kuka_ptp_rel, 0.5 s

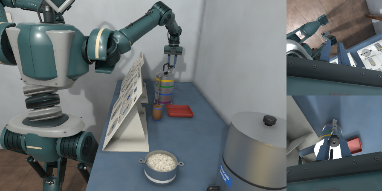R joints -46 141 5 63 -32 70 167, 515 -498 234, 0 1 -100, -1 -100 -1, 25. L joints 137 38 -105 128 -51 81 136, 281 110 321, -1 0 -100, 80 -59 -1, 18. Torso joints 362. Base. Camera -739 -478 521, 92 11 -38, 14 -99 5

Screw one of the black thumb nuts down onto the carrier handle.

R: PTP_REL {A1 -1.05, A2 -4.45, A3 8.16, A4 -0.01, A5 -8.63, A6 2.66, A7 -37.06}
R: GRIP(40.4)
L: PTP_REL {A1 -0.03, A2 0.04, A3 -0.04, A4 0.12, A5 -0.08, A6 -0.09, A7 0.05}
